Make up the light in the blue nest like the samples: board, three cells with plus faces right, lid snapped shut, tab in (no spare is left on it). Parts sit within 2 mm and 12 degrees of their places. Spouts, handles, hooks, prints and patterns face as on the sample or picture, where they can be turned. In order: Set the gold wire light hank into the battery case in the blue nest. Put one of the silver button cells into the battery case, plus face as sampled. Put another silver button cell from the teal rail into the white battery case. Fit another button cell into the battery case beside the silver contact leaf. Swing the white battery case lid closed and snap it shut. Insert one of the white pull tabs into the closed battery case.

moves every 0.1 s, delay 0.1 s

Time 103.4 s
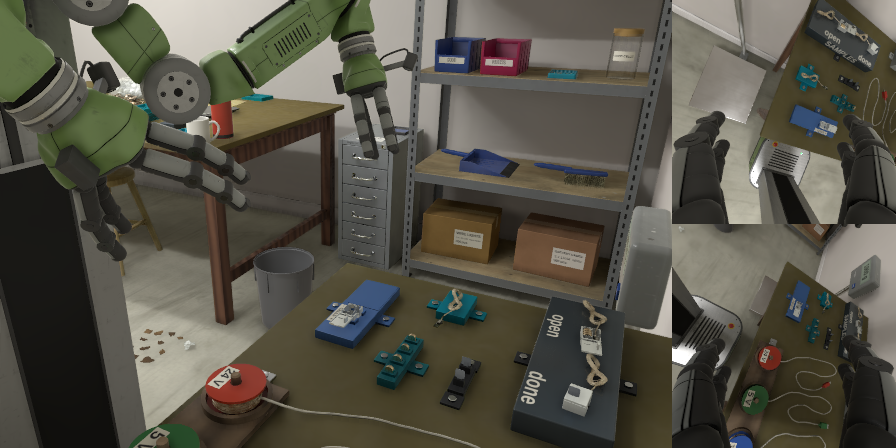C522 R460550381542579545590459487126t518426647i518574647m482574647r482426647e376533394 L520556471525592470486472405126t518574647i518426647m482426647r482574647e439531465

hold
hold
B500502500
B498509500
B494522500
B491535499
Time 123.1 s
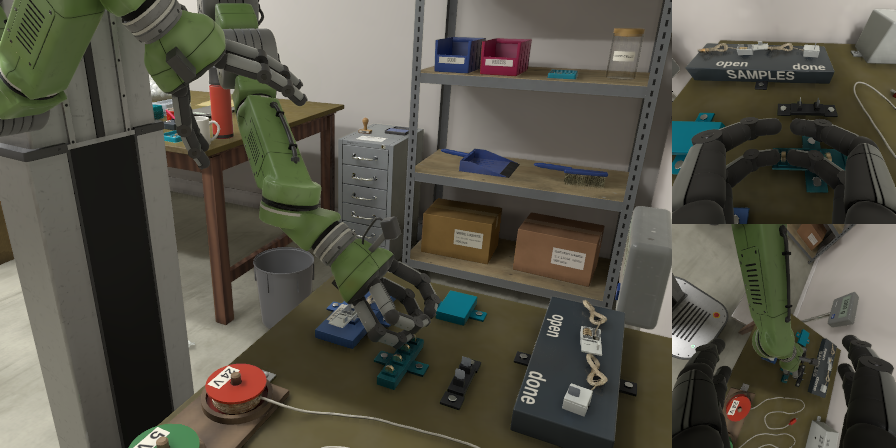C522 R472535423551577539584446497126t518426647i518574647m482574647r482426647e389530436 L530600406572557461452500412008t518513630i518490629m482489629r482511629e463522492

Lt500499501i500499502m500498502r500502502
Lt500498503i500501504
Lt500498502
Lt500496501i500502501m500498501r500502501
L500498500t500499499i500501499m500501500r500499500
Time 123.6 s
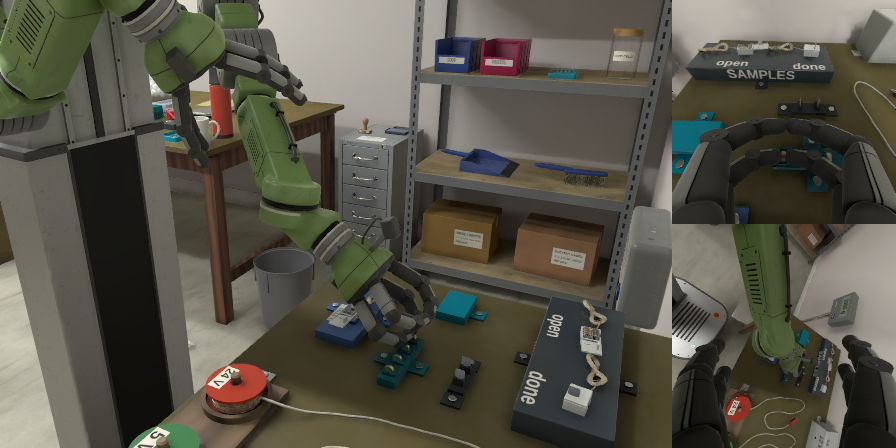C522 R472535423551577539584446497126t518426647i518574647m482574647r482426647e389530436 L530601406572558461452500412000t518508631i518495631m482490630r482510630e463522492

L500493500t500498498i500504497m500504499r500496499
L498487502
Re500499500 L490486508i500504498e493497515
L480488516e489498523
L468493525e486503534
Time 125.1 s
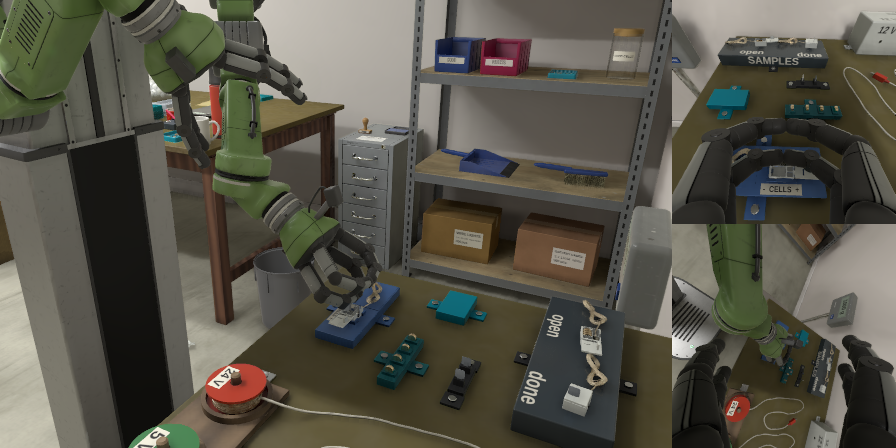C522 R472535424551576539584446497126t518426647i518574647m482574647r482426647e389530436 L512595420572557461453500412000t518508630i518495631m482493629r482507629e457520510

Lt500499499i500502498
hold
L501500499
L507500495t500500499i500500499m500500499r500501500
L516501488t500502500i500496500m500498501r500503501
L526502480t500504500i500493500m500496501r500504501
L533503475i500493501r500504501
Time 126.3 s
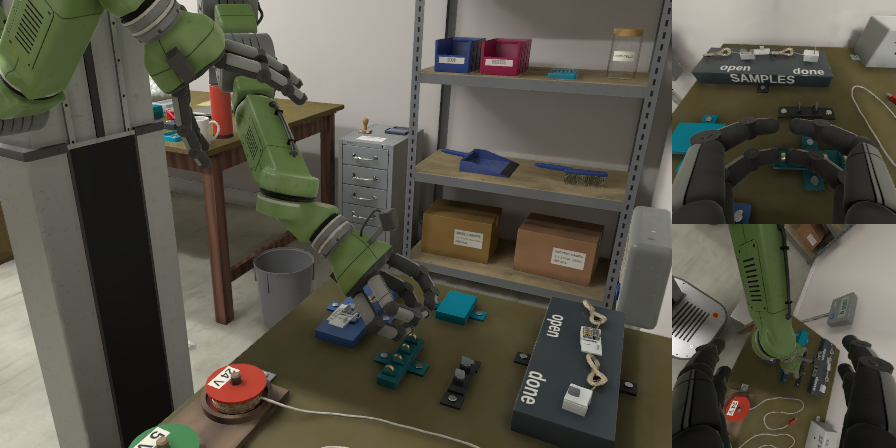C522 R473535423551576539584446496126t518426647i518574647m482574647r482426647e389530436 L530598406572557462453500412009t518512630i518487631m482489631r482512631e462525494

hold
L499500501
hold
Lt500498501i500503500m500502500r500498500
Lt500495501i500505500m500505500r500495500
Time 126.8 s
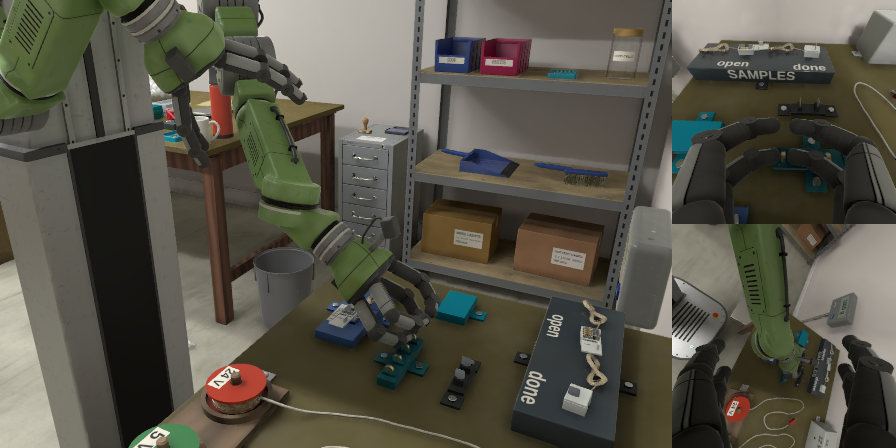C522 R472535424551576539584446497126t518426647i518574647m482574647r482426647e389530436 L530600406572557461453500412008t518512630i518488631m482488631r482512631e462526493

L500500501t500495500i500505500
Lt500495500i500506500m500505500r500495500
Lt500498500i500502500m500502500r500498500
Lt500499499i500503498m500504498r500497498
Lt500500498
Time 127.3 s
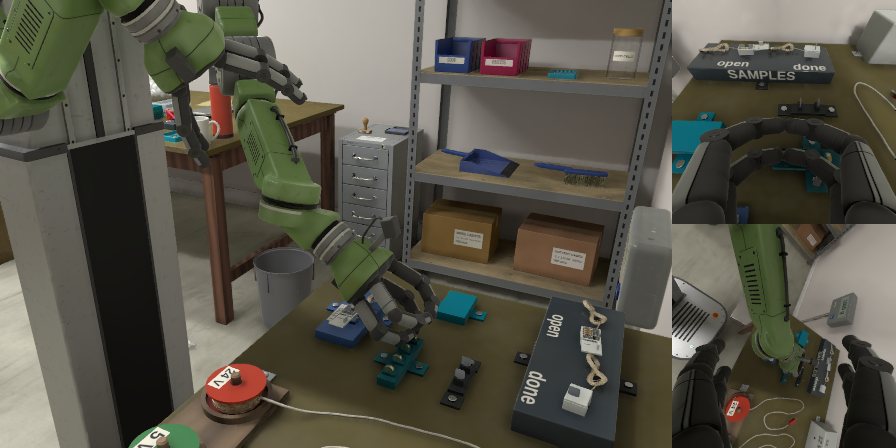C522 R472535424551576539584446497126t518426647i518574647m482574647r482426647e389530436 L530600406572557461453500412000t518507631i518493632m482492632r482508631e463525493

hold
Li500502498m500503497
hold
L499494501
L498488501
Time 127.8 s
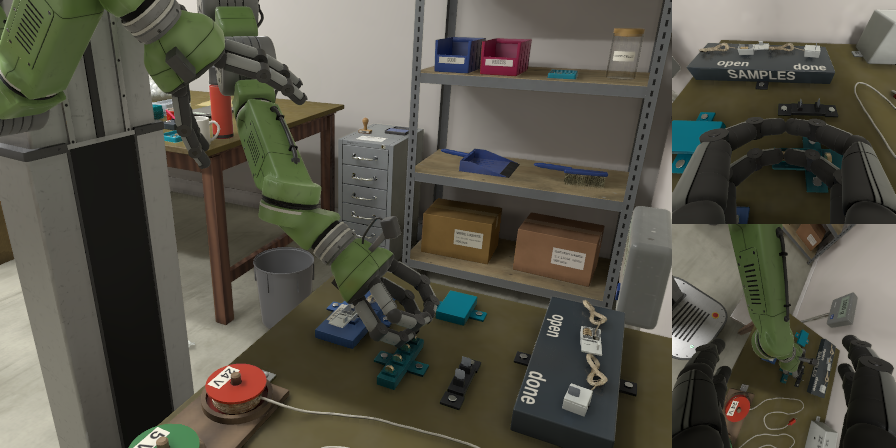C522 R472535423551576539584446497126t518426647i518574647m482574647r482426647e389530436 L530600406572558462453500412000t518508630i518494630m482492631r482508631e463525493

L491485507e494496513
L482487515e490497522
L470492524
L462497529
L466500526500501499500
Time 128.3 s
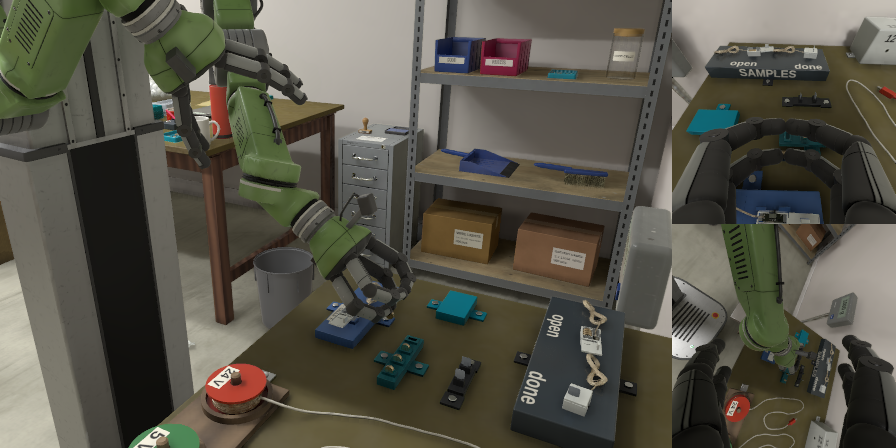C522 R472535423551576539584446497126t518426647i518574647m482574647r482426647e389530436 L520595414572558461453500412000t518508630i518494630m482492631r482508631e459523502

L477500518
L488500509
hold
hold
hold
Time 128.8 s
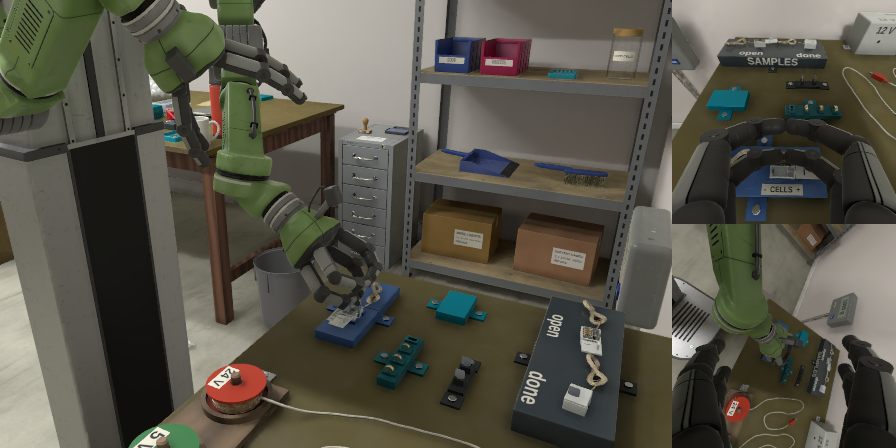C522 R472535424551576539584446497126t518426647i518574647m482574647r482426647e389530436 L512594420572557461452500412000t518508630i518494630m482492631r482508631e457522512

hold
L495502503
L490504505500501500500
L491505505
L495505503
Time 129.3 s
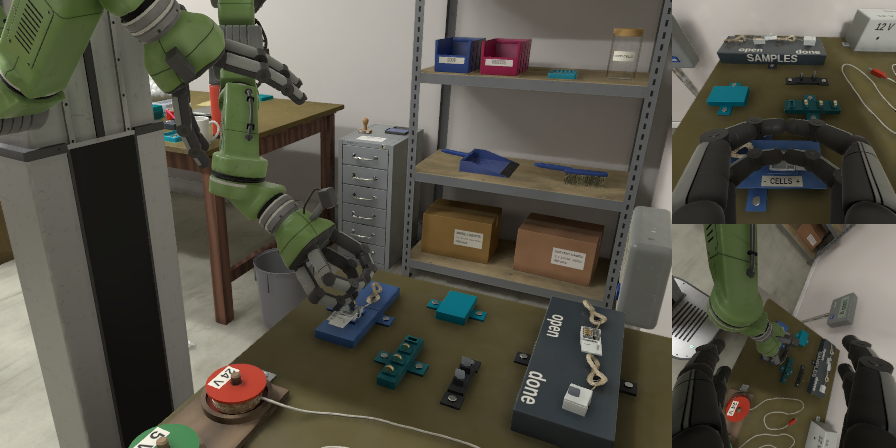C522 R472535424551576539584446497126t518426647i518574647m482574647r482426647e389530436 L509596422572557460451500413000t518508630i518494630m482492631r482508631e457522513

L498505501
L499505499
L500505499
L500506500
hold
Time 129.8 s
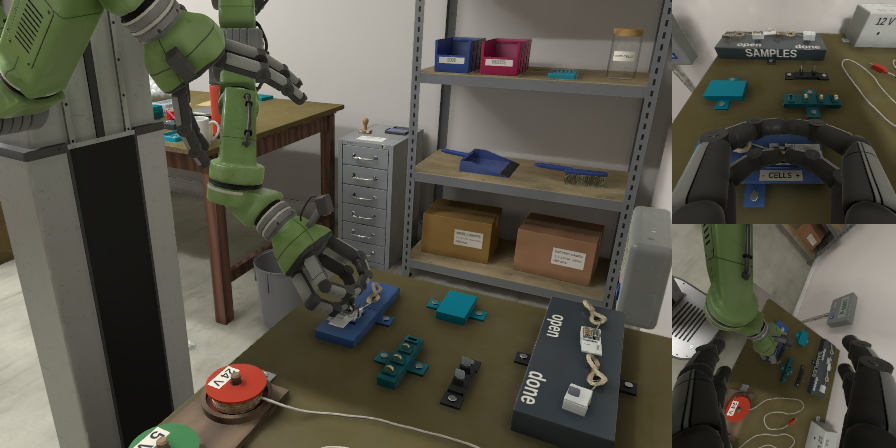C522 R472535424551576539584446497126t518426647i518574647m482574647r482426647e389530436 L509599422572557460451500413000t518508630i518494630m482492631r482508631e457523512

hold
hold
hold
hold
Lt500501500i500500499m500502499r500498499
Lt500502500i500496500m500499499r500501499
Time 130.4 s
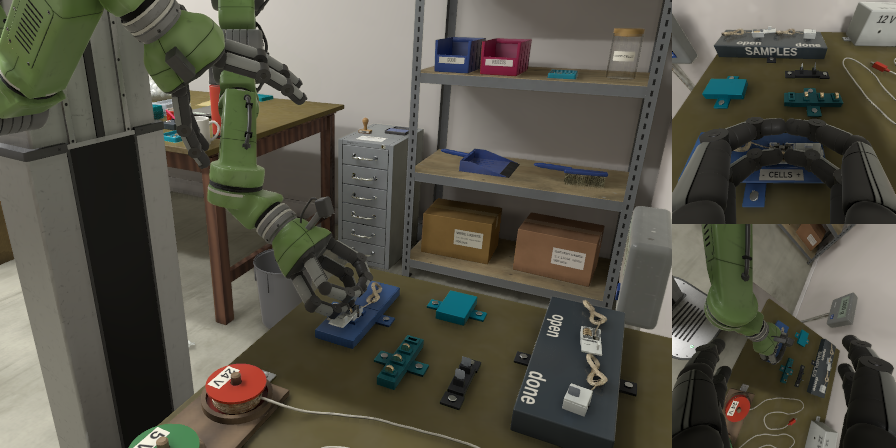C522 R472535424551576539584446497126t518426647i518574647m482574647r482426647e389530436 L509599422572557460451500413000t518508630i518494630m482492631r482508631e457524512

Lt500504501i500494501m500497500r500503500
Lm500496500r500504500
Lm500497501r500504501
L500499499r500504501
L505494494
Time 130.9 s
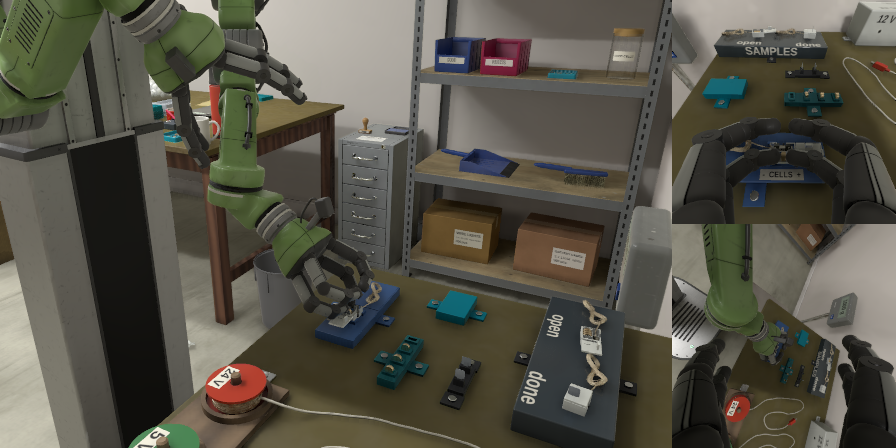C522 R472535424551576539584446497126t518426647i518574647m482574647r482426647e389530436 L509599422572557460451500413007t518512631i518489631m482489630r482510630e457524512

L513489485499499500500
L524491472
L532497463500499500500r500499500
L535500460
L532503464
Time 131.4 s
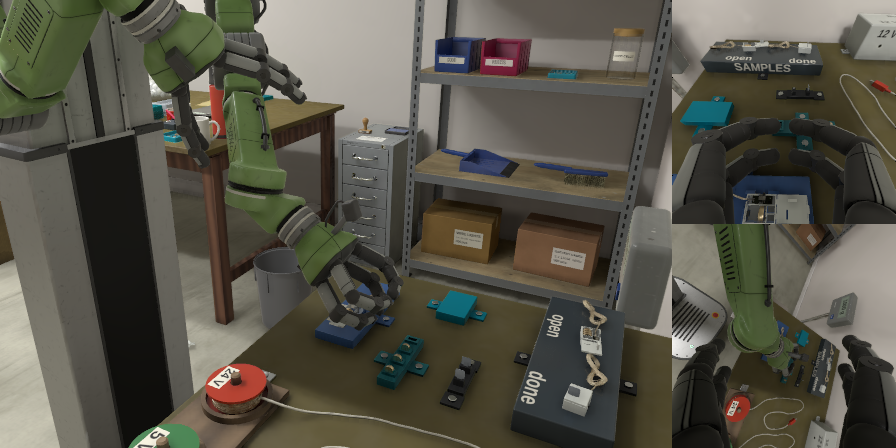C522 R472535424551576539584445497126t518426647i518574647m482574647r482426647e389530436 L520596409572557461453500412008t518512631i518489631m482488631r482513631e458525502

L520508478
L507512492
L500509500
hold
hold
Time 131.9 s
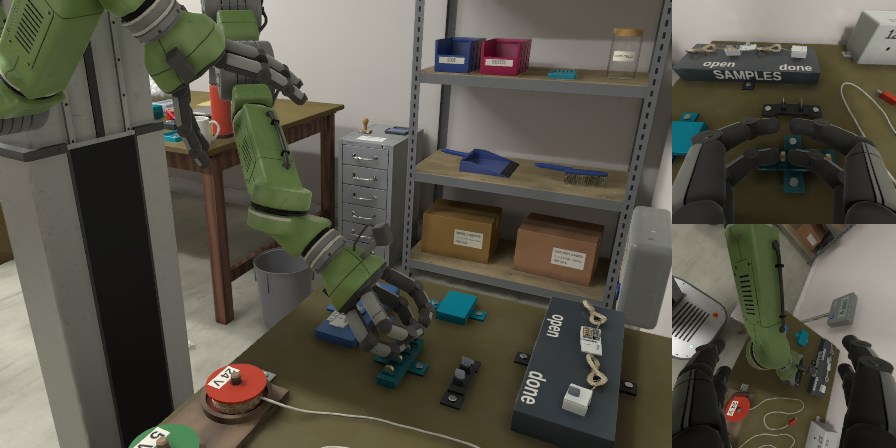C522 R472535423551576539584446497126t518426647i518574647m482574647r482426647e389530436 L527600401572557461453500412008t518512631i518489631m482488631r482512630e463527490

hold
L500500500t500497500i500503500m500503500r500497500
Lt500495500i500505500m500505500r500495500
L500500500t500495500i500505500m500505500
Lt500495500i500505500m500505500r500495500
L500500501t500500499i500501499m500501499r500499500
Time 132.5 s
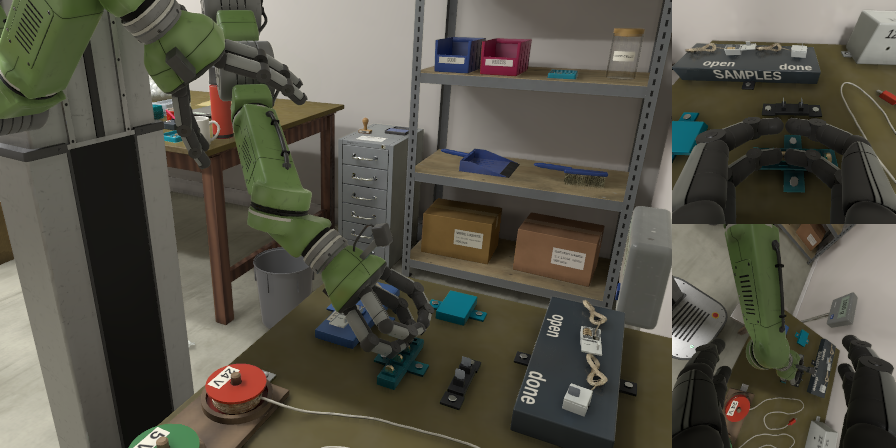C522 R472535423551576539584446497126t518426647i518574647m482574647r482426647e389530436 L527600400572557461453500412000t518508631i518492631m482492631r482508630e463527490

Lt500499498i500503498m500505497r500496498
L500500501t500500498i500502498m500504497r500497498
L500495500t500498498i500504497m500506496r500495496
L499489501t500500499i500502499m500504498r500497498
L497485505
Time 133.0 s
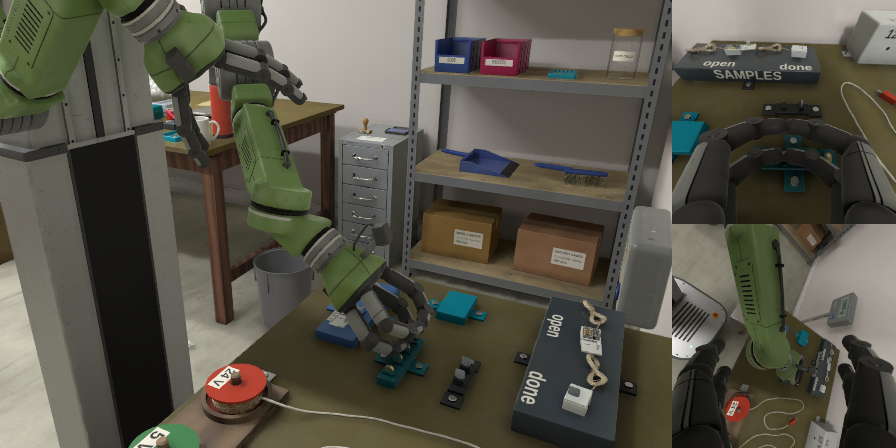C522 R472535423551576539584446497126t518426647i518574647m482574647r482426647e389530436 L527600401572557461452500412000t518507630i518494630m482492631r482508631e463527490

L493486511
L485492523t500499500
L478496533
L475499538
L477499536
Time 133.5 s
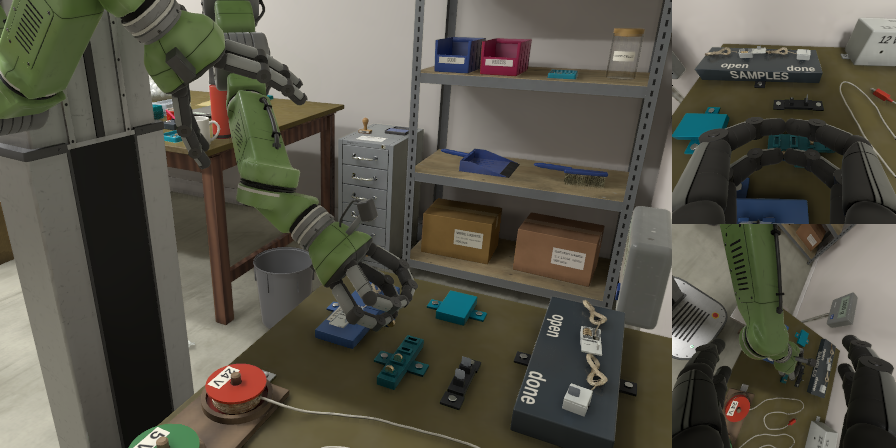C522 R472535423551576539584446497126t518426647i518574647m482574647r482426647e389530436 L521595409572557461452500412000t518508630i518494630m482492631r482508631e459524501

L481500527
L486501516
L493501507
hold
L500500500
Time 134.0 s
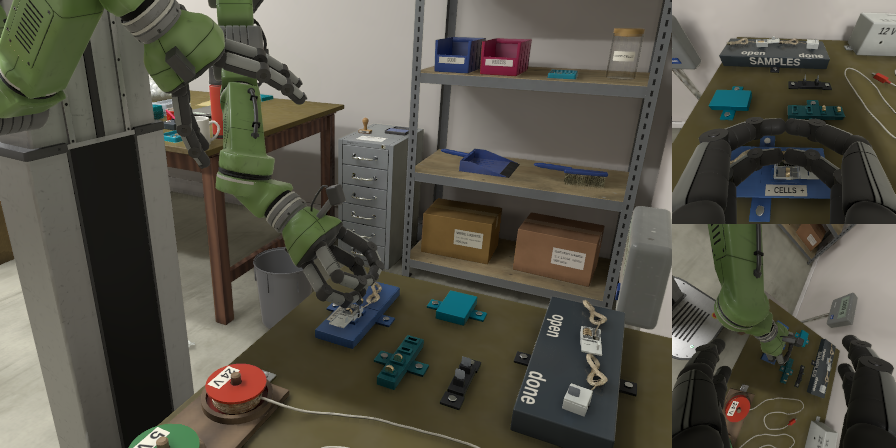C522 R472535424551576539584445497126t518426647i518574647m482574647r482426647e389530436 L512595422572557461452500412000t518508630i518494630m482492631r482508631e456522513

hold
L499500501
L495502503
L492504506
L492505505
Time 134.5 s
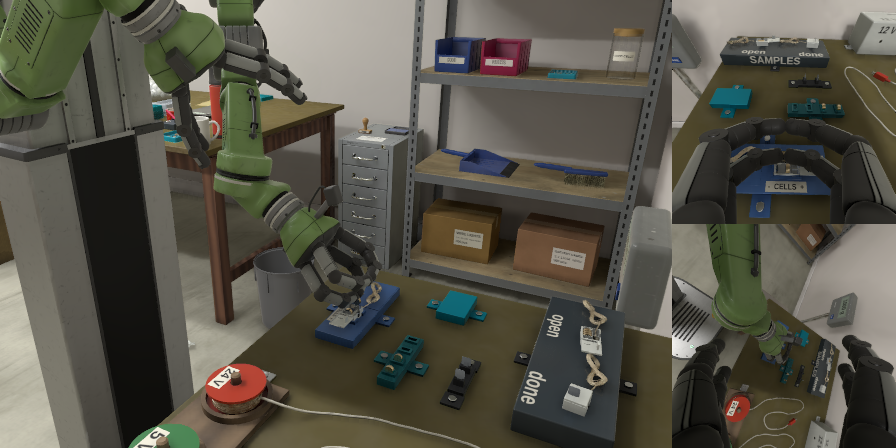C522 R472535424551576539584446497126t518426647i518574647m482574647r482426647e389530436 L511595422572557461453500412000t518508630i518494630m482492631r482508631e456522513

L495504503
L498504501
L499504500
L499504499
L499504499
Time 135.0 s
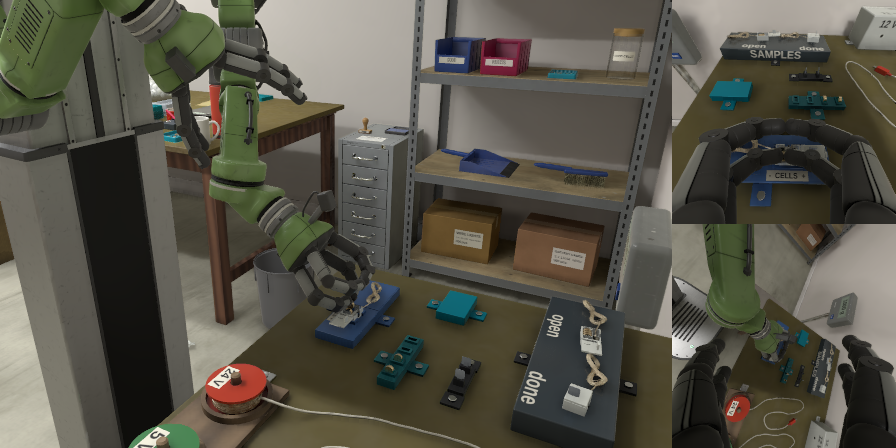C522 R472535424551576539584446497126t518426647i518574647m482574647r482426647e389530436 L509598423572557461453500412000t518508630i518494630m482492631r482508631e456523514

L499504499
L499503500
L500502500
Lm500504497
hold
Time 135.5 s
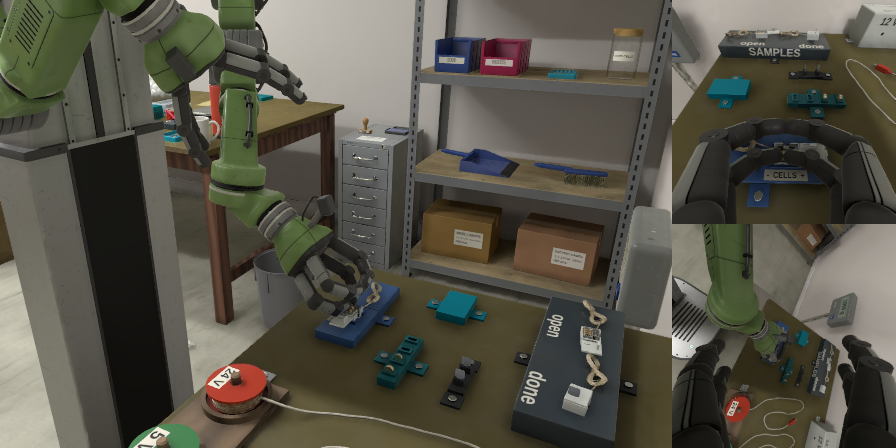C522 R472535424551576539584446497126t518426647i518574647m482574647r482426647e389530436 L509599423572557461453500412000t518508630i518494630m482491632r482508630e457524513

hold
Li500501499m500504498r500498499
Lt500501500i500498500m500501498r500501500
L500501501t500503500i500495500m500498499r500503500
Lt500504501i500495501m500497500r500504501
Li500496501m500497500r500505501
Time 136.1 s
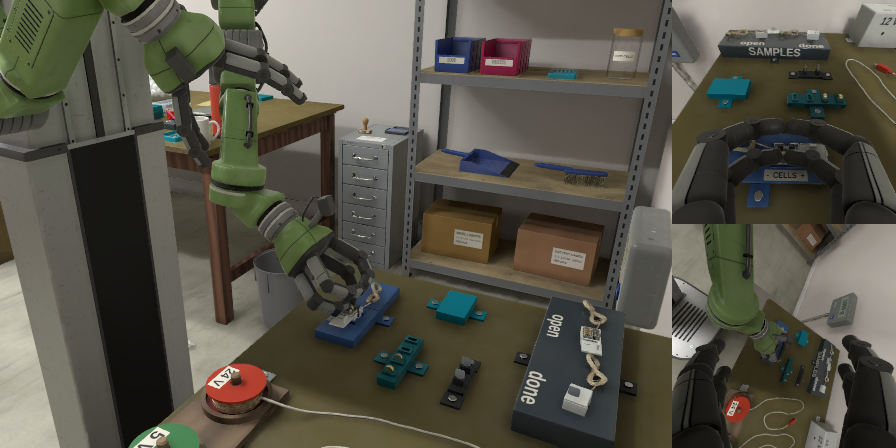C522 R472535424551576539584445497126t518426647i518574647m482574647r482426647e389530436 L509599423572557461452500412002t518510630i518491630m482491630r482508629e457524513

Lr500505502
L501497498
L504492493
L510490481r500501501
L517494468r500499500
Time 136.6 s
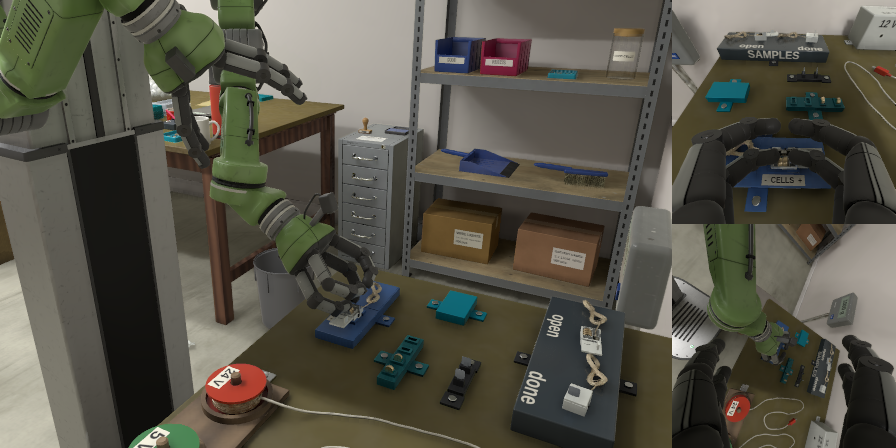C522 R472535424551576539584446497126t518426647i518574647m482574647r482426647e389530436 L510597421572557461452500412007t518512631i518489631m482488630r482513631e457523512

L521498459
L522500457
L521501459
L519503465
L512506476500500501500
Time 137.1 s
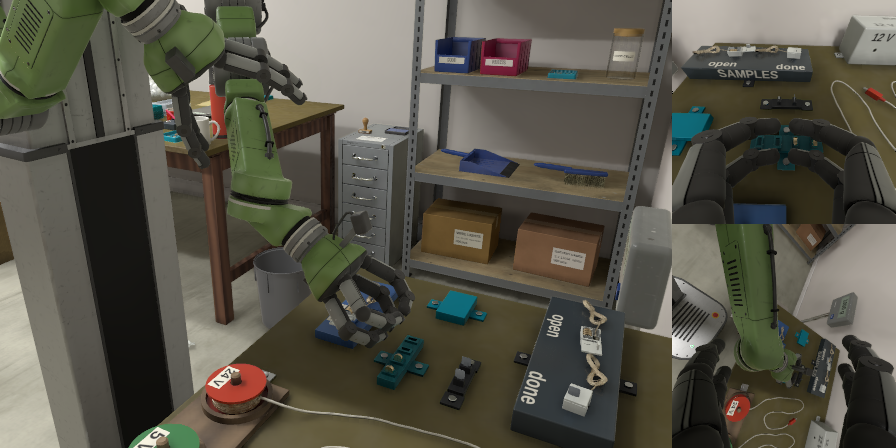C522 R472535423551576539584446497126t518426647i518574647m482574647r482426647e389530436 L522597399573557461453500412008t518512631i518489631m482488630r482512631e460526493

L505510490
L501509499
L499504502
L499501501
hold
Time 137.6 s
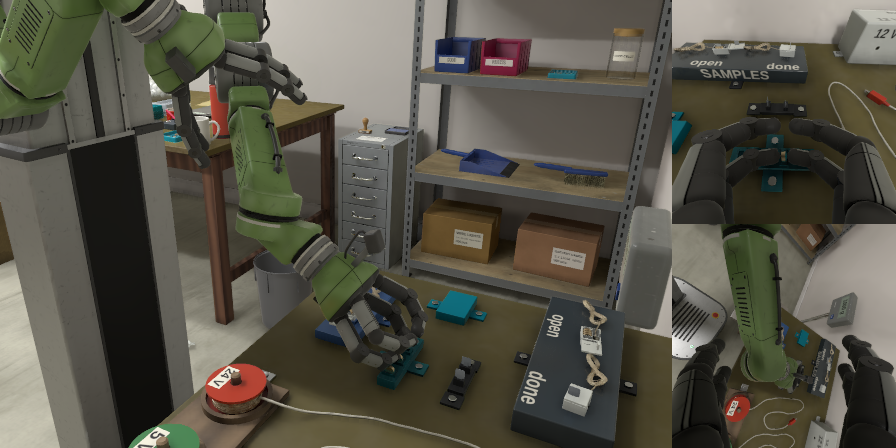C522 R472535423551576539584446497126t518426647i518574647m482574647r482426647e389530436 L524600395572557461453500412008t518512631i518489631m482488630r482512631e463527485

hold
hold
hold
hold
hold
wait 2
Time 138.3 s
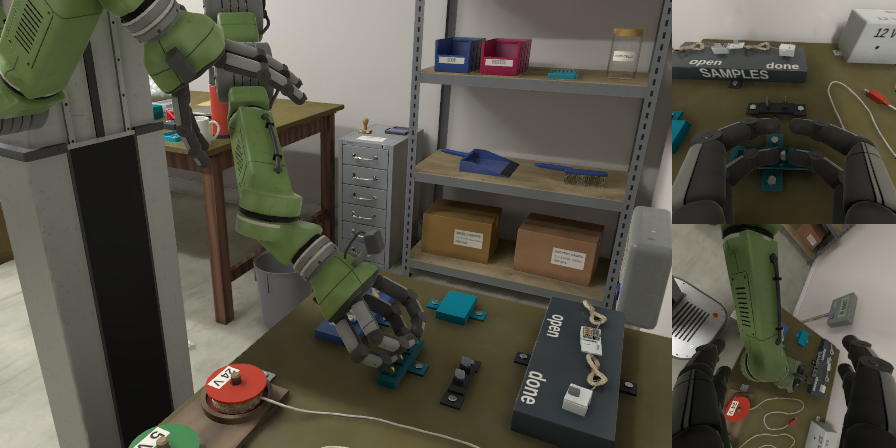C522 R472535423551576539584446497126t518426647i518574647m482574647r482426647e389530436 L524601395572558461453500412008t518512631i518489631m482488630r482511630e463527485

hold
hold
hold
hold
hold
hold
Lr500501501
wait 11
Lr500502501
hold
hold
hold
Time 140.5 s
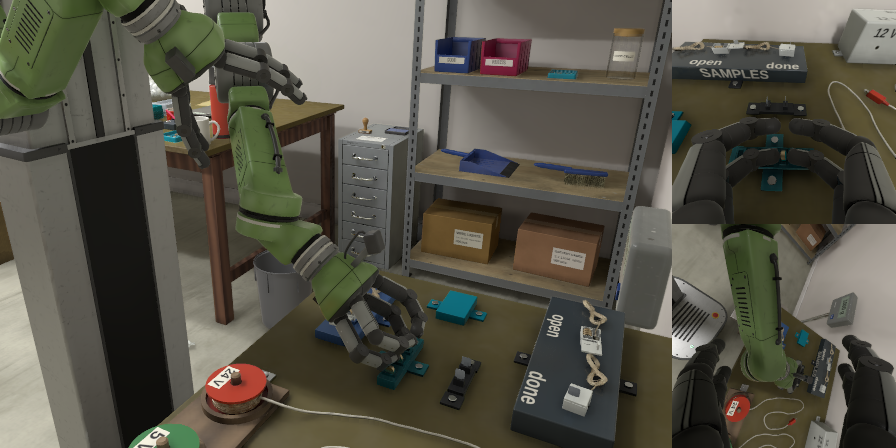C522 R472535423551576539584446497126t518426647i518574647m482574647r482426647e389530436 L524600395572558461453500412008t518512631i518489631m482488630r482512631e463527485

hold
hold
hold
Lr500501501
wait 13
Lr500501500
hold
Lr500500501
Lr500500501
hold
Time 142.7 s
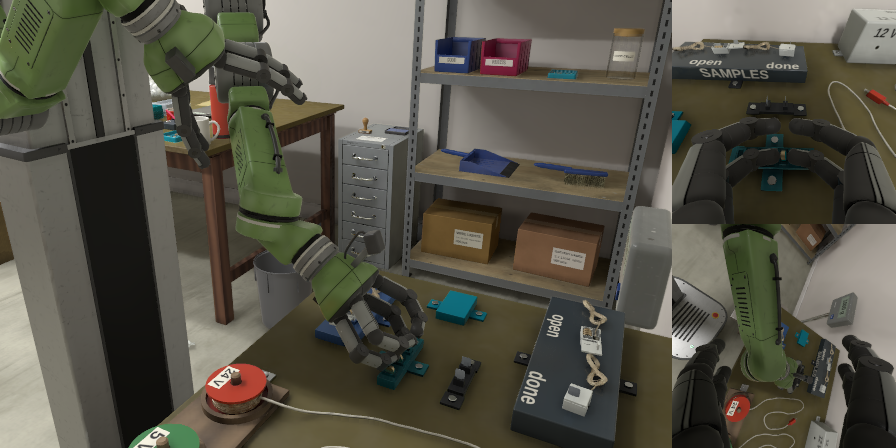C522 R472535423551576539584446497126t518426647i518574647m482574647r482426647e389530436 L524600395572558461453500412008t518512631i518489631m482488630r482512631e463527485

hold
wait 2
Lr500501500
hold
hold
Lr500502501
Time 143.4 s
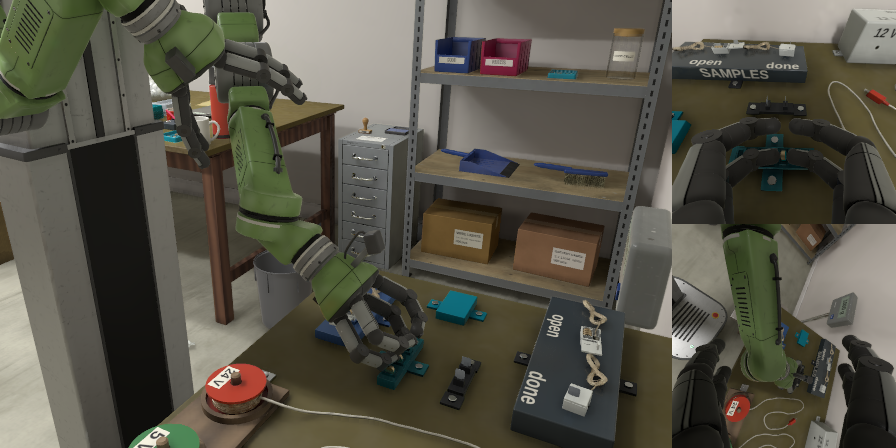C522 R472535423551576539584446497126t518426647i518574647m482574647r482426647e389530436 L524601395572558461453500412008t518512631i518489631m482488630r482511630e463527485

hold
hold
hold
hold
hold
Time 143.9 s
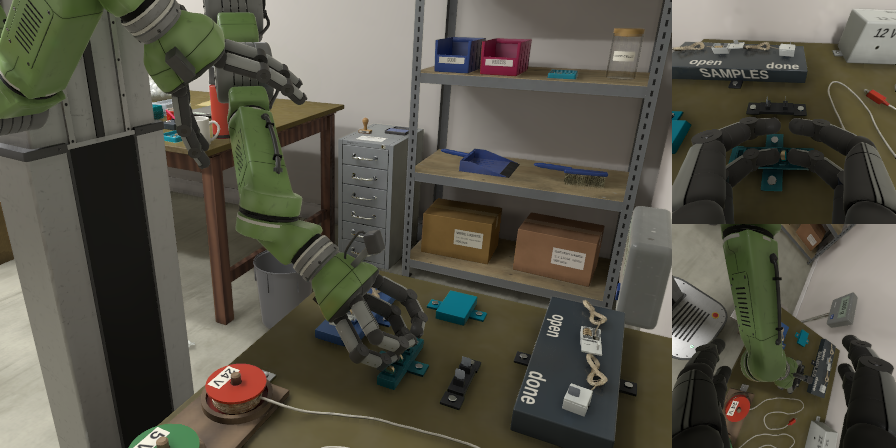C522 R472535423551576539584446497126t518426647i518574647m482574647r482426647e389530436 L524600395572558461453500412008t518512631i518489631m482488630r482512630e463527485

hold
hold
hold
Lr500501501
hold
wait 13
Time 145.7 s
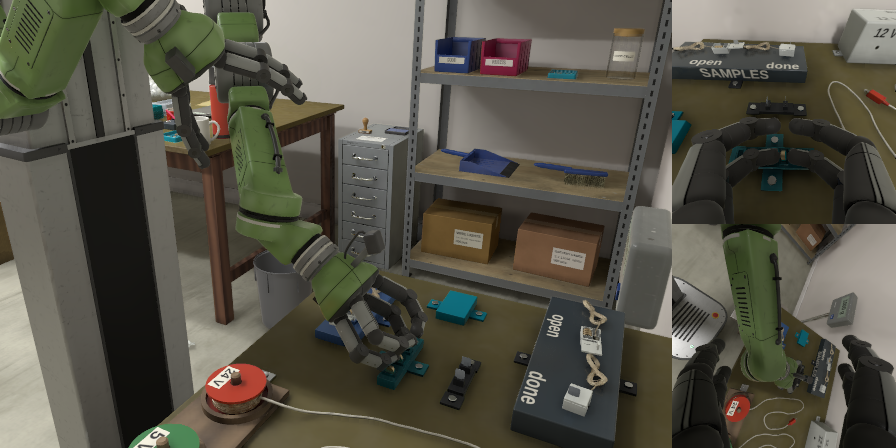C522 R472535423551576539584446497126t518426647i518574647m482574647r482426647e389530436 L524600395572558461453500412008t518512631i518489631m482488630r482512631e463527485

Lr500500501
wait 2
Lt500496500i500503500m500503500r500497500
Lt500495500i500505500m500505500r500495500
Lt500495500i500505500r500495500
Lt500496500i500505500m500505500r500495500
Lt500500499i500501499m500502499r500498499
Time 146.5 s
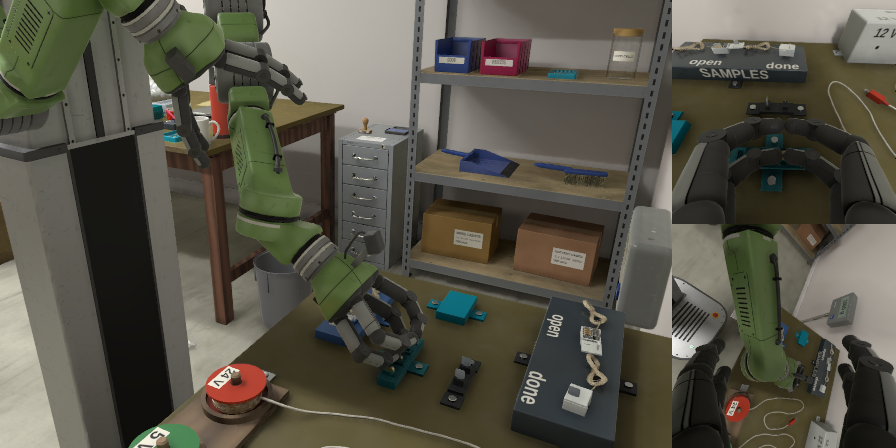C522 R472535423551576539584446497126t518426647i518574647m482574647r482426647e389530436 L524600395572558461453500412000t518507631i518493631m482491631r482508631e463527485

Lt500499498i500504497m500505497r500495497
L501499501t500500498i500502497m500503497r500497497
L500493501t500498499i500503498m500505497r500495497
L499488502t500499499i500501499m500503498r500496497
L497485509
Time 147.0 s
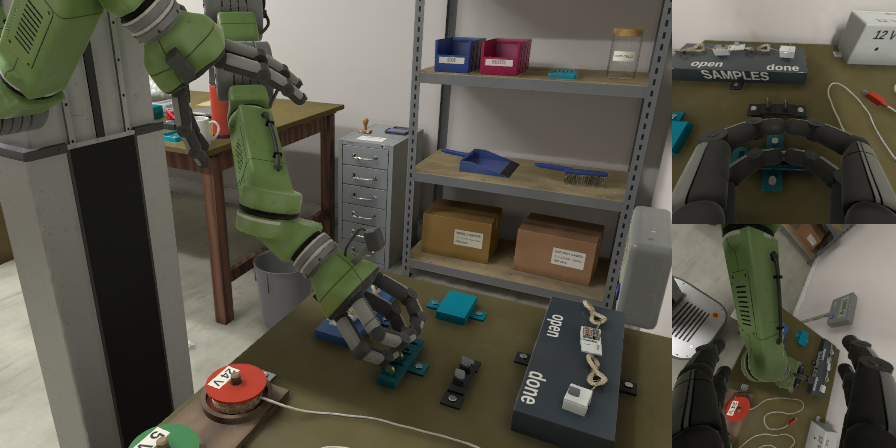C522 R472535423551576539584446496126t518426647i518574647m482574647r482426647e389530436 L524599395572558461453500412000t518507630i518494629m482492631r482508631e463527485

L493487520
L488492534r500497498
L484497544
L483499548
L484500544500500499500
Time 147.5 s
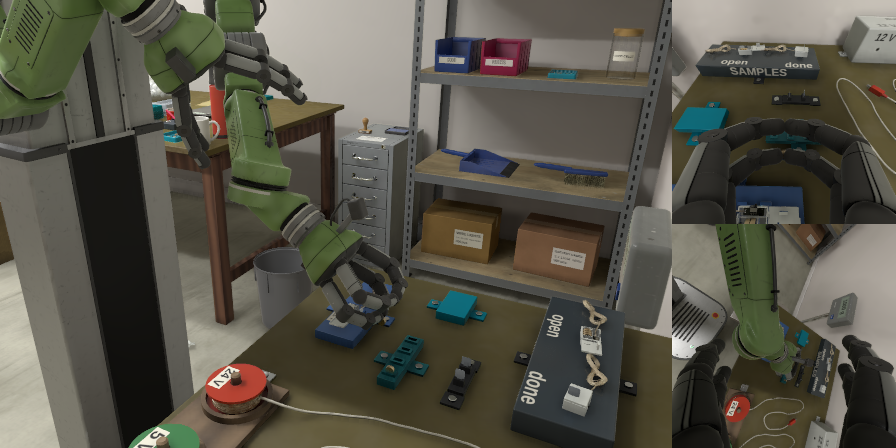C522 R472535423551576539584445497126t518426647i518574647m482574647r482426647e389530436 L518595410572558461452500412000t518507630i518494630m482491631r482508631e459524500

L487500532
L490500520
L495500508
hold
hold
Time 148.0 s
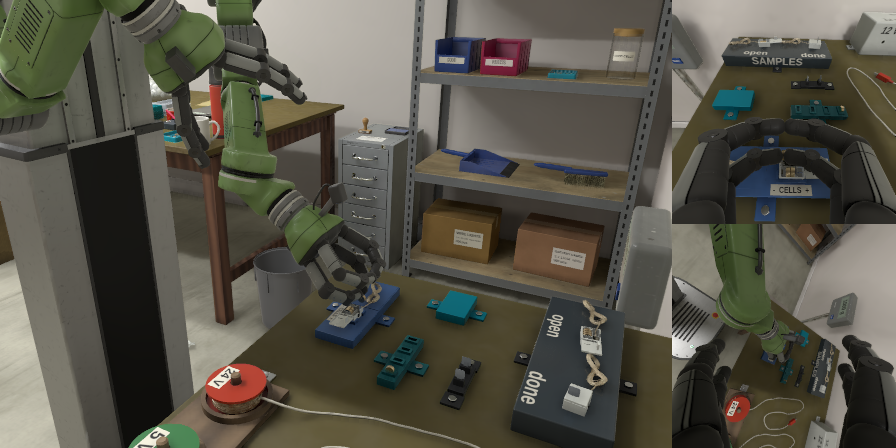C522 R472535424551576539584445497126t518426647i518574647m482574647r482426647e389530436 L513594423572557461452500412000t518507630i518494630m482491631r482508631e456522514

hold
hold
L494501504
L489503506
L491504505
L495504503
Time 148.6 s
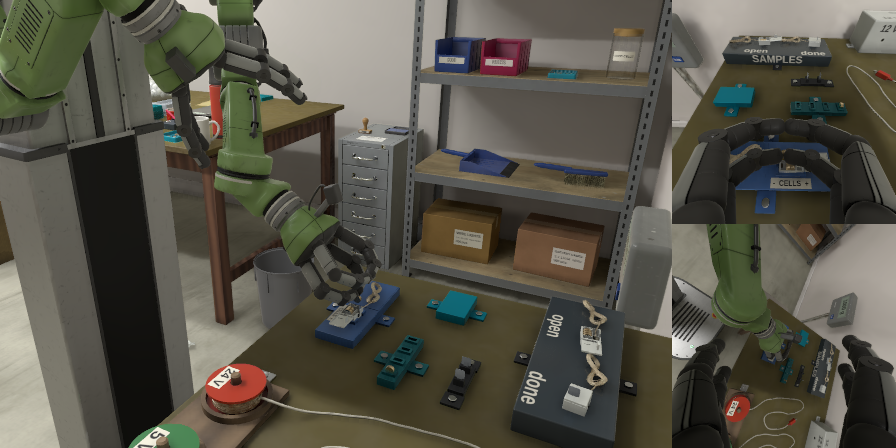C522 R472535424551576539584446497126t518426647i518574647m482574647r482426647e389530436 L511595424572557461453500412000t518507630i518494630m482491631r482508631e456522515

L498504501
L499503500
L499503500
hold
L500502500
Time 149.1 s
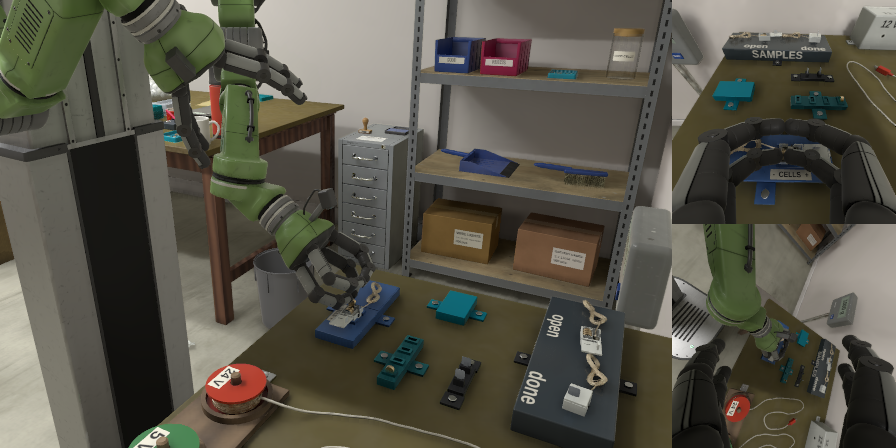C522 R472535424551576539584446497126t518426647i518574647m482574647r482426647e389530436 L510597424572557461453500412000t518507630i518494630m482491631r482508631e456523515

L500502499
L500504500
L499505500
hold
L500502500
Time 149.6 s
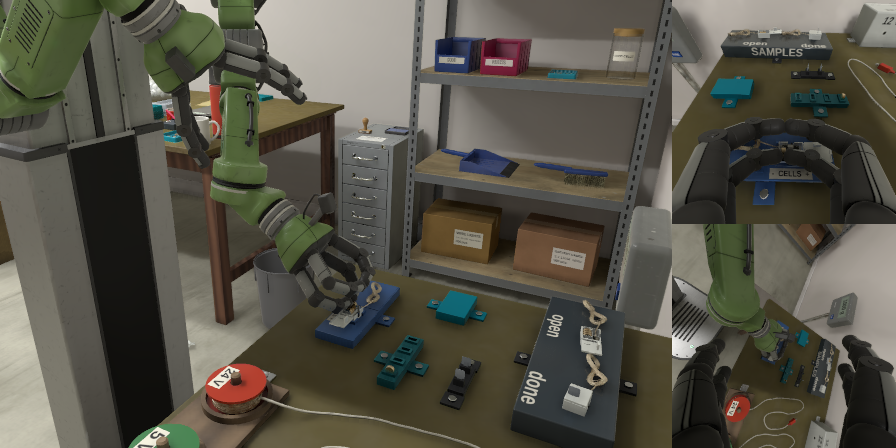C522 R472535424551576539584445497126t518426647i518574647m482574647r482426647e389530436 L510599424572557461453500412000t518507630i518494630m482491631r482508630e456524514

hold
Lr500497499
hold
L499501501
L498500501
L498500501
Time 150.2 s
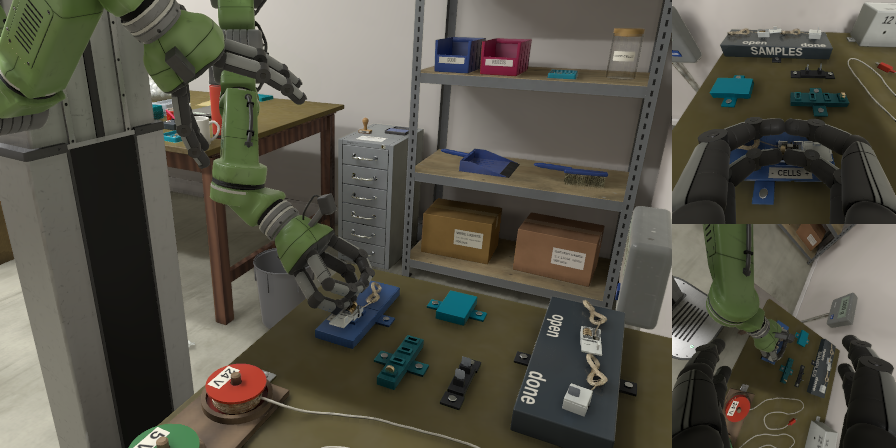C522 R472535424551576539584445497126t518426647i518574647m482574647r482426647e389530437 L509599424572557461452500412000t518507630i518494630m482491631r482508630e456524514

hold
hold
hold
hold
Lt500501500i500500499m500502499r500499499
Lt500503501i500497501m500499500r500502500
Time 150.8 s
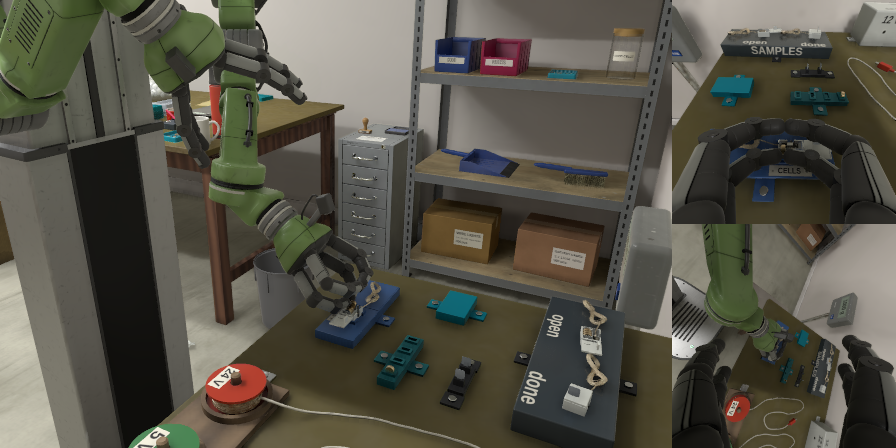C522 R472535424551576539584446497126t518426647i518574647m482574647r482426647e389530436 L509599425572557461452500412000t518507630i518494630m482491631r482507630e456524515

Lt500504501i500495501m500497500r500504500
hold
Lt500502500m500497500
hold
L500497500m500498500
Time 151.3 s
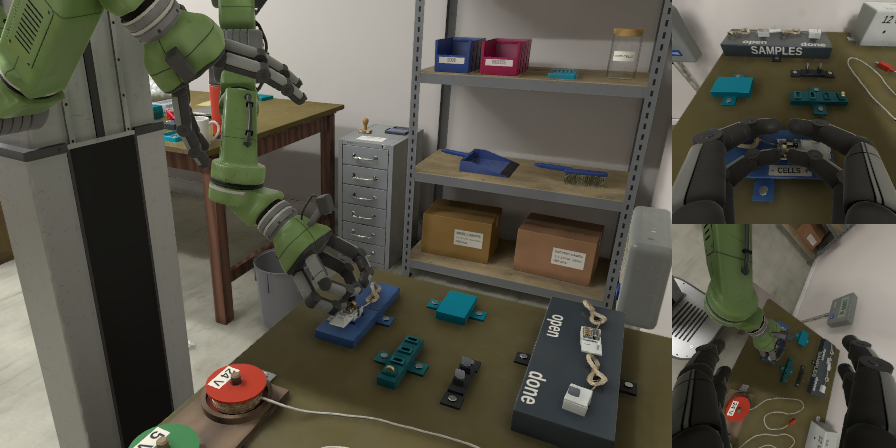C522 R472535424551576539584446497126t518426647i518574647m482574647r482426647e389530436 L509599425572557461453500412006t518511631i518489630m482489630r482511630e456524515

L500494500
L501493498
L501494496m500501500
L501496492
L501499490
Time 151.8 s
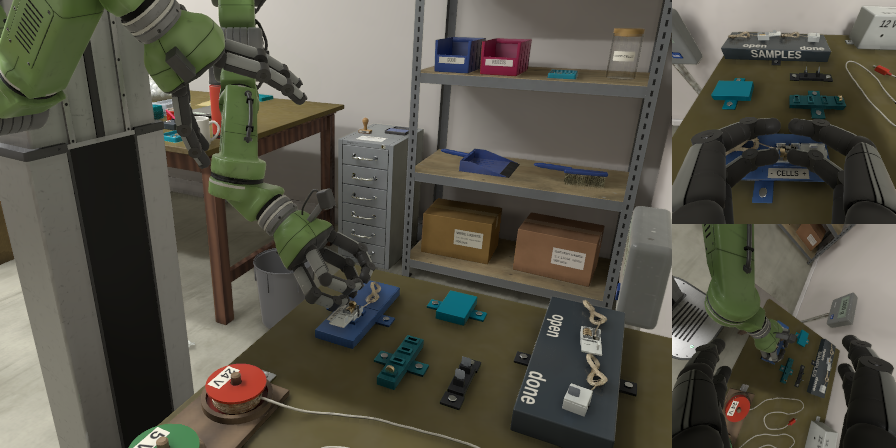C522 R472535424551576539584446497126t518426647i518574647m482574647r482426647e389530436 L509597424572557461453500412007t518512630i518489630m482487630r482511630e456523515

L501500493
hold
hold
hold
L499501500
L499503500
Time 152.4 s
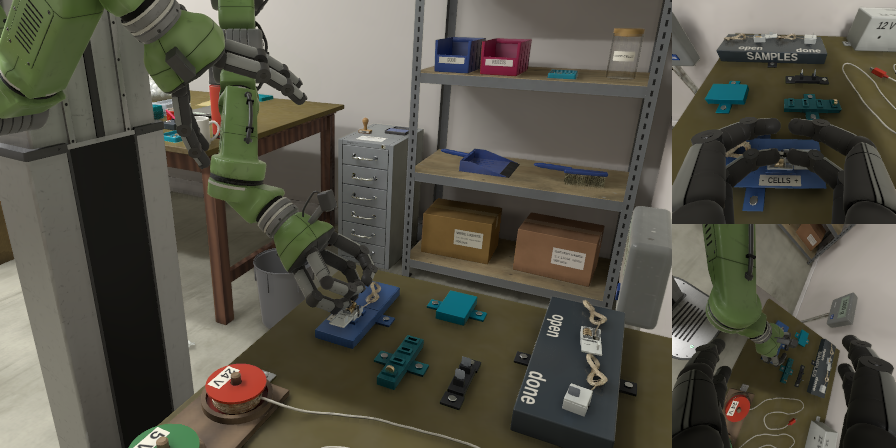C522 R472535424551576539584446497126t518426647i518574647m482574647r482426647e389530436 L510596421572557461453500412007t518512630i518489630m482488630r482511630e457523512

L499504501
L499505501
L499506501
L499506501
L500503501m500499501
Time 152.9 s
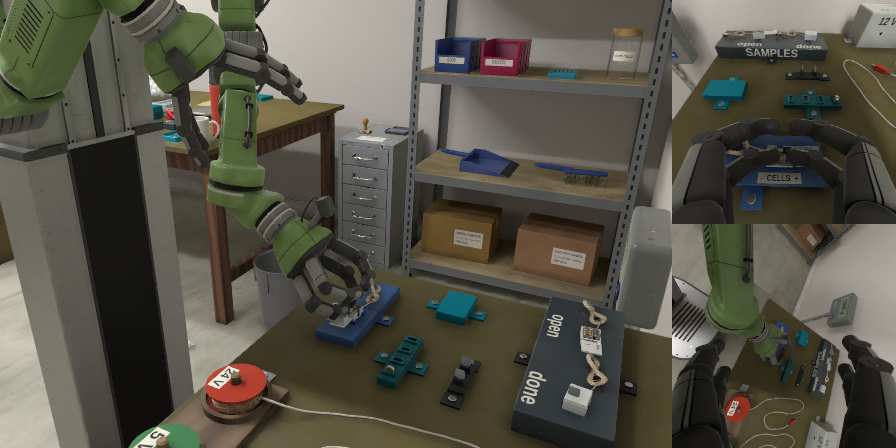C522 R472535424551576539584446497126t518426647i518574647m482574647r482426647e389530436 L509599421572557461453500412007t518512630i518489630m482489630r482511630e457524512

hold
L500498501
L500495500
L502493495m500499501
L504494491
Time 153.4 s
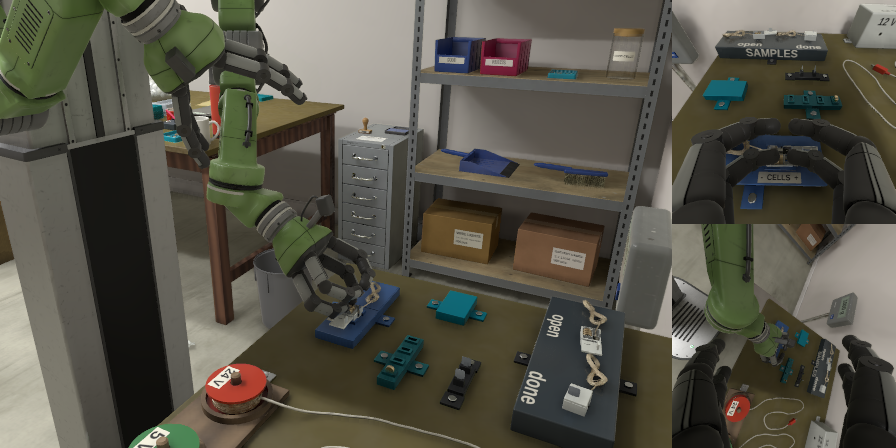C522 R472535424551576539584445497126t518426647i518574647m482574647r482426647e389530436 L509598421572557461453500412007t518512630i518489630m482488631r482511630e457524512

L503496491
L502498494
hold
hold
hold
L493500501502496499500t500506500i500494500m500495499r500506500
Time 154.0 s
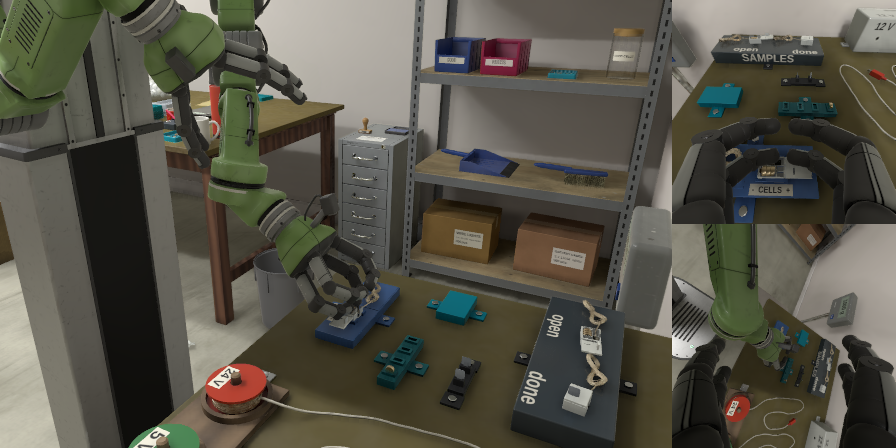C522 R472535423551576539584446497126t518426647i518574647m482574647r482426647e389530436 L510597418572557461453500412007t518512630i518489630m482488631r482511630e457524509

L488500501504493499500t500512501i500489500m500489499r500512500
L489499497505494498500t500515501i500485500m500486499r500515500
L493500495505497498500i500489500m500489500
L496502494505499498500
L497504494506500497500
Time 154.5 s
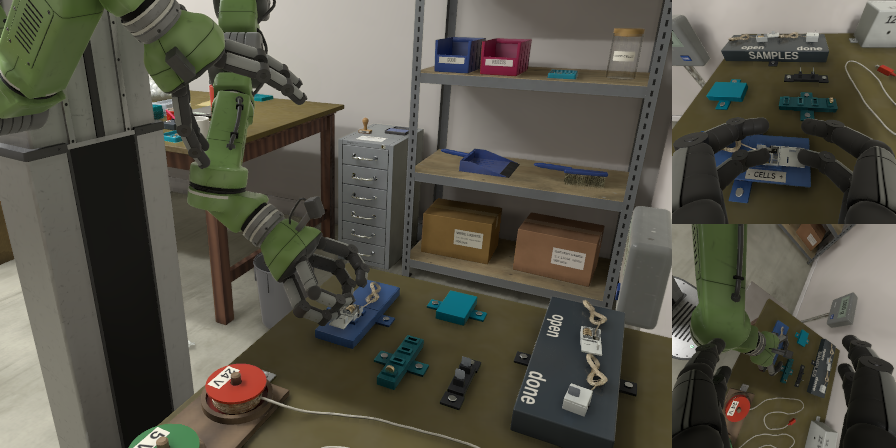C522 R472535424551576539584446497126t518426647i518574647m482574647r482426647e389530436 L506597417576557470459507409035t518526631i518476631m482476630r482525630e457525504

L498505496507500497500
L499505497507500497500t500499499e499498484
Re502501499 L499506499507500497500
L499505500507500498500
L500503501504500499500
